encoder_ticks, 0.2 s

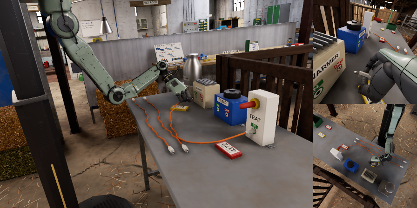R joints -1 21 90 -43 -99 105, 661 -145 54, 39 -13 -91, -31 -95 0, 4, tips 23 39 128, 26 70 131, 8 54 75, -14 52 67. Torso joints 680. Base. Camera -130 -1015 482, 51 79 -34, 82 -57 -9
2039,2286,3073,1556,923,3246,4,23,39,128,26,70,131,8,54,75,-14,52,67,680,0,0,2048

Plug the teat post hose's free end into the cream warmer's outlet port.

2039,2285,3075,1556,924,3245,0,25,45,126,26,63,128,8,55,75,-14,52,67,680,0,0,2048
